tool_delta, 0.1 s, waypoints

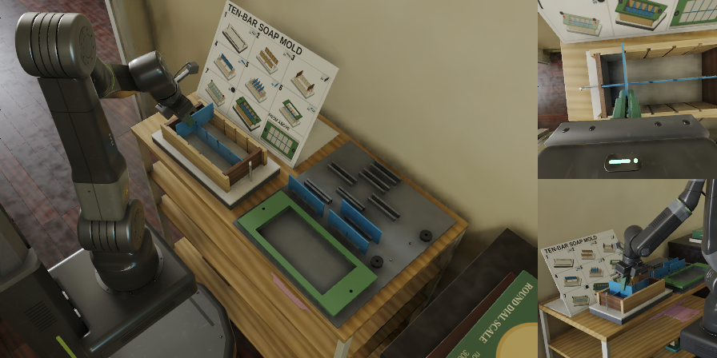R -219 994 1000, 24 94 23, 69 0 -72, 2. Base. Camera 1824, 0 78 63, 100 0 0

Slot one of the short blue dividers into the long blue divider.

R495500514500498500498 B500500500
